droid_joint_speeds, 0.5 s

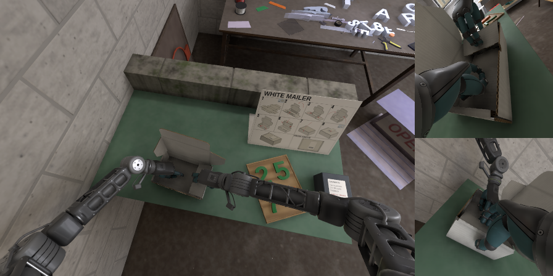R joints 27 39 -79 101 29 -21 8, 363 4 926, 10 21 -97, 42 88 23, 45, tips 16 18 124, 24 77 125, 6 79 125, -10 41 64. L joints 22 38 -56 78 83 -48 -73, 424 165 870, 0 -1 -100, -8 100 -1, 0, tips 33 -78 95, 29 -110 121, 5 -40 64, -10 -38 59. Torso joints 597. Base. Head -5 66. Camera 220 -5 1738, 41 -4 -91, -9 -100 0

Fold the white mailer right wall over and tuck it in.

[-0.06, 0.06, 0.02, 0.01, -0.04, 0.14, -0.01, 0.75, 0.001, 0.005, -0.001, 0.001, -0.009, -0.001, 0.000, -0.005, 0.001, 0.000, 0.000, -0.003, 0.00, 0.00, 0.00, 0.00, 0.00, 0.00, 0.00, 1.00, 0.000, 0.000, 0.000, 0.000, 0.000, 0.000, 0.000, 0.000, 0.000, 0.000, 0.000, 0.000, 0.000, 0.000, 0.000, 0.000, 0.00, 0.00]
